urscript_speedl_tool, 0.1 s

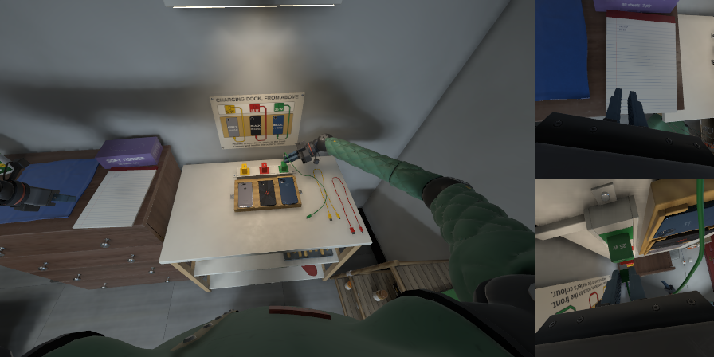R 99 712 718, -88 47 -9, 10 0 -100, 15. L -666 544 362, 8 88 47, 99 -1 -16, 13. Base. Head -6 50. Camera 1611, 0 77 64, 100 0 0

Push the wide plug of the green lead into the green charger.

speedl(in_tool([0.018, 0.010, 0.010, 0.00, 0.00, 0.00]), a=5) # right
rq_move(242) # right
speedl(in_tool([0.000, 0.000, 0.000, 0.00, 0.00, 0.00]), a=5) # left
rq_move(226) # left
set_base([0.000, 0.000, 0.00])
set_head([0.00, 0.00])
